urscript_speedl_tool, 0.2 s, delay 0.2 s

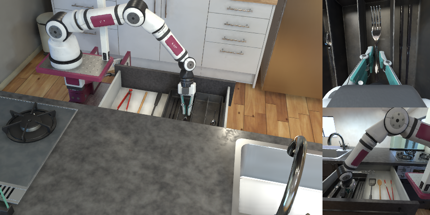R 165 1104 1312, 5 93 -35, -96 14 24, 15. Camera 1803, 2 64 77, 100 -3 0

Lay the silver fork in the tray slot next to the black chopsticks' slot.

speedl(in_tool([0.049, 0.000, -0.138, 0.00, 0.00, 0.00]), a=5)
rq_move(223)
